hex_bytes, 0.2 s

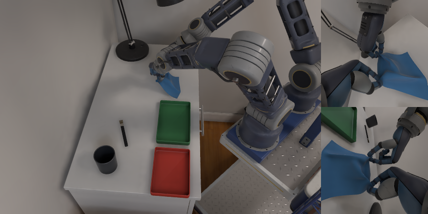R 9 730 863, -34 91 25, -81 -15 -56, 0, tips 12 34 103, 14 47 104, 5 37 53, -8 36 47. L -8 730 777, 0 100 0, 47 0 -88, 0, tips 13 -32 103, 14 -45 104, 5 -38 53, -8 -36 47. Camera 806, 0 76 65, 100 0 0

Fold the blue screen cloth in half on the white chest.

71588A6CA71F730840FEF8008008008008008008008008008008008007AE7AE68B8257F5891FFF800800800800800800800800800800800800
